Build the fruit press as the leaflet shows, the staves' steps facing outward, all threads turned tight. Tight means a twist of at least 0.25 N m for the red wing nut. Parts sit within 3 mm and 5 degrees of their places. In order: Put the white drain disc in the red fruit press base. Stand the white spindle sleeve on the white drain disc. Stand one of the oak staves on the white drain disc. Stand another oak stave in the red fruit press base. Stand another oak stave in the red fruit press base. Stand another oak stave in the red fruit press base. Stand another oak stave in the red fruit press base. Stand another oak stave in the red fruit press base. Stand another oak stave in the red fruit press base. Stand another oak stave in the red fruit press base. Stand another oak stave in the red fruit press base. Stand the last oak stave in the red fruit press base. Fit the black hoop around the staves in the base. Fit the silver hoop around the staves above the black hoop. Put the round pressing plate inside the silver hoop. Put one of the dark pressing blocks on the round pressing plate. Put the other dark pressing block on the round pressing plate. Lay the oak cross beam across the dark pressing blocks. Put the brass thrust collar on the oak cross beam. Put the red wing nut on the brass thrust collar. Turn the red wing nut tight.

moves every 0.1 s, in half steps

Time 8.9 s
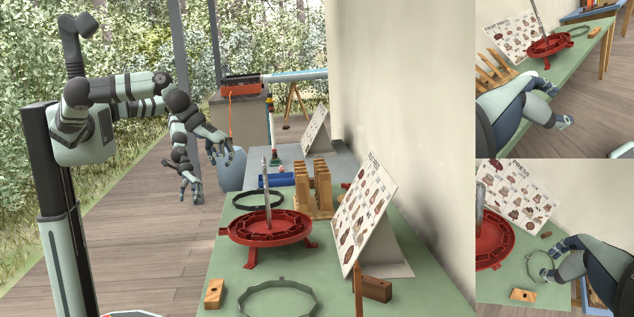C514 R481580576502600505592500461030t513518605i520561605m505561605r492533556e389523586 L438643695476587458413501550052t513493604i520428605m505428605r492466556e419562787

R490458408492502503500
R492470427495502502500
R496480451
R496492473 L498498504
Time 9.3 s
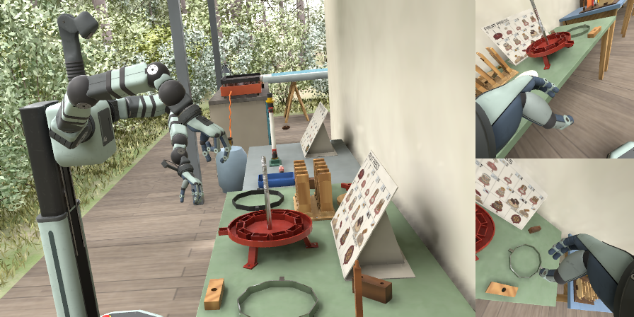C514 R480573559500600501592500460030t513518605i520561605m505561605r492533556e392523588 L438644695476587458413501550052t513493604i520428605m505428605r492466556e419562786

R496498487
hold
hold
hold
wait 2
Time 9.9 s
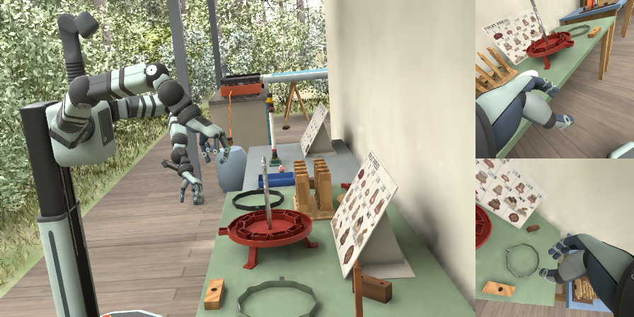C514 R480573557500600501592500460030t513518605i520561605m505561605r492533556e392523588 L438644695476587458413501550052t513493604i520428605m505428605r492466556e419562786

R496498507 L498500504
L499500506
hold
L499498502
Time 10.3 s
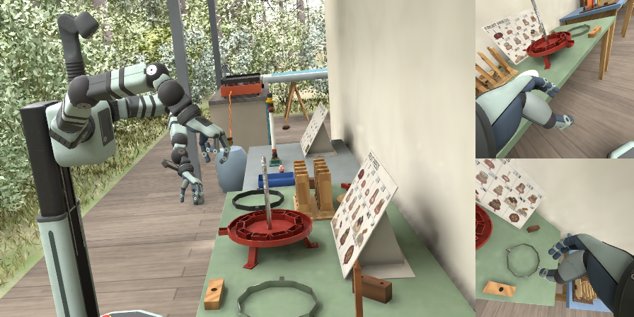C514 R480573557500600501592500460030t513518605i520561605m505561605r492533556e392523588 L438644696476587458413501550052t513493604i520428605m505428605r492466556e418562787

hold
hold
B503500500
B510499499
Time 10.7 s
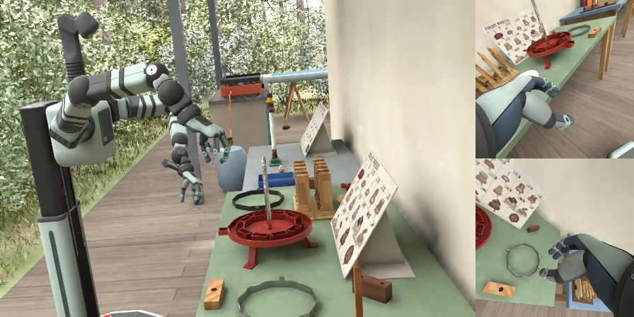C514 R480573557500600501592500460030t513518605i520561605m505561605r492533556e392523588 L439644696476587458413501550052t513493604i520428605m505428605r492466556e419562787

L499500502499500502500 B519498499
R505502503499500502500 B527497498
B534496498
B541495497
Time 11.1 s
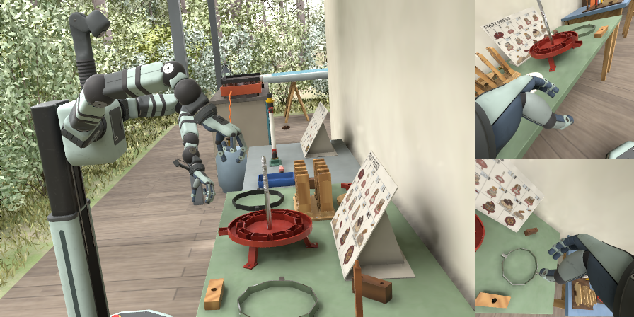C514 R493573555500600500591500459030t513518605i520561605m505561605r492533556e404523587 L452644693475587457414500551052t513493604i520428605m505428605r492466556e430562785

B546495497
B550494497
B552494497
B553494497
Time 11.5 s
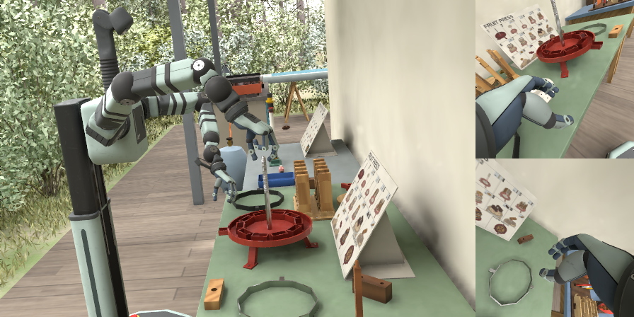C514 R511573551500600500591500459030t513518605i520561605m505561605r492533556e423523583 L471644690475587458414500551052t513493604i520428605m505428605r492466556e452562781

B553494497
B550495497
B547495497
B543495497
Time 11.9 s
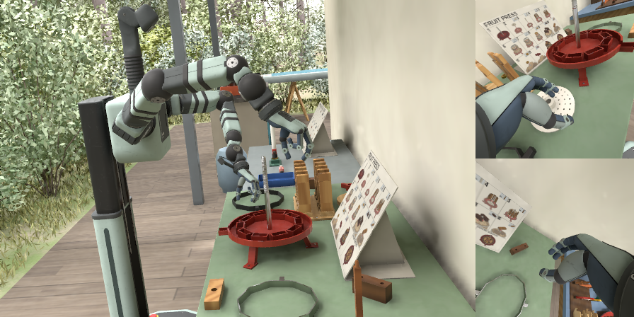C514 R534573547500600500591500458030t513518605i520561605m505561605r492533556e444523580 L495644686475587458415500552052t513493604i520428605m505428605r492466556e475562778

B538496497
B531497498
L496498503 B523497499
B514498499
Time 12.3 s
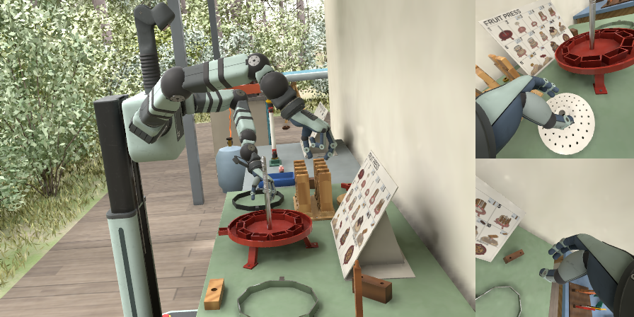C514 R546574544499600500590501457030t513518605i520561605m505561605r492533556e457523577 L508644684474587458415500553052t513493604i520428605m505428605r492466556e490562776

B506499499
hold
hold
hold
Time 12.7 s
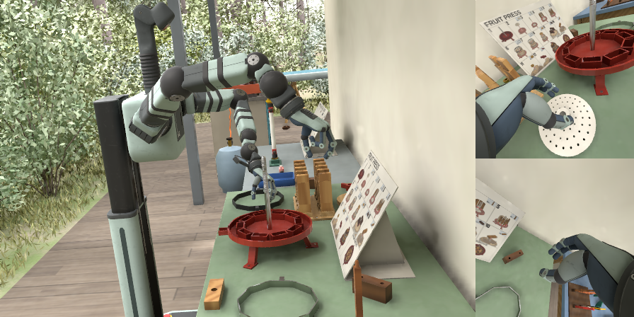C514 R545573544500600500590500457030t513518605i520561605m505561605r492533556e458523577 L508643683474587458415500553052t513493604i520428605m505428605r492466556e491562775

hold
R501500503 L506486501
L509478500
L506504501
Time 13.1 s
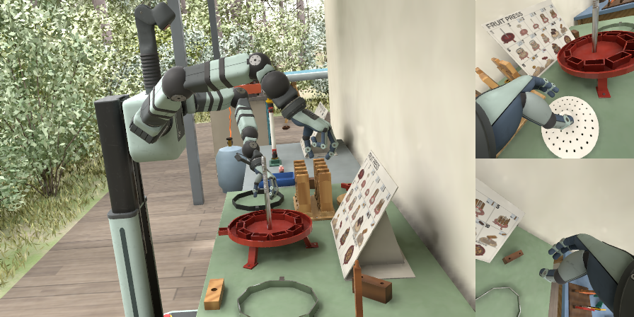C514 R546573544500600500590500457030t513518605i520561605m505561605r492533556e459523577 L510641683474587458415500553052t513493604i520428605m505428605r492466556e491560775

L504540500
L504552502
L501548503
L499536502501500498500
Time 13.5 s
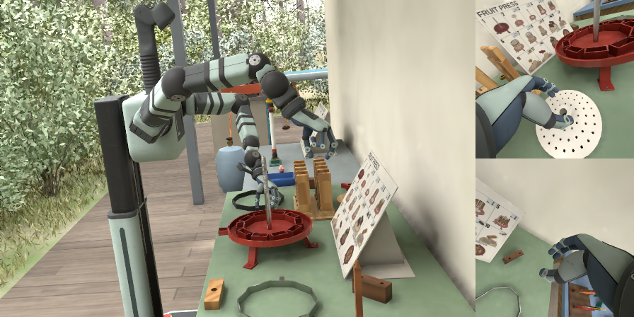C514 R546573544500600500590500457030t513518605i520561605m505561605r492533556e459523577 L511652683474587458415500553052t513493604i520428605m505428605r492466556e492567772

L499522502
L497508501
hold
hold
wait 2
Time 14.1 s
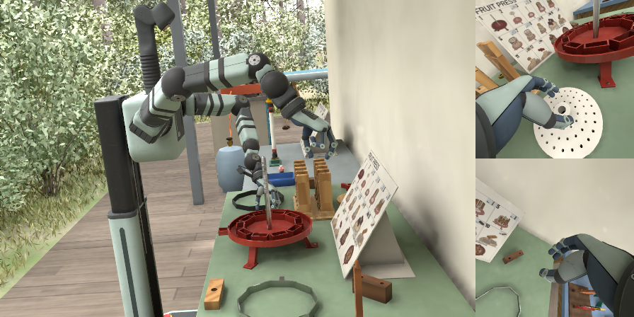C514 R546573544500600500590500457030t513518605i520561605m505561605r492533556e459523577 L511654683475587459415500553052t513493604i520428605m505428605r492466556e492569772

L499518502t500497500i500504500m500504500
L501534503t500495500i500505500m500505500
L499540502500502500500i500505500m500505500
L499534502t500495500i500505500m500505500
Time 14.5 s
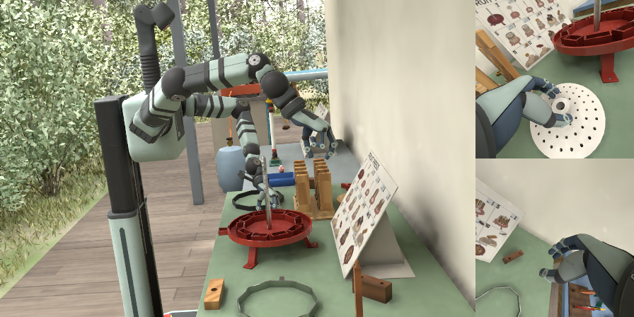C514 R546573544500600500590500457030t513518605i520561605m505561605r492533556e459523577 L511660683474587459415500553044t513489605i520433605m505433605r492466556e492573770

L496520503t500496500i500505500m500505500
Lt500496500i500505500m500505500
Lt500496500i500505500m500505500
Lt500496500i500505500m500505500
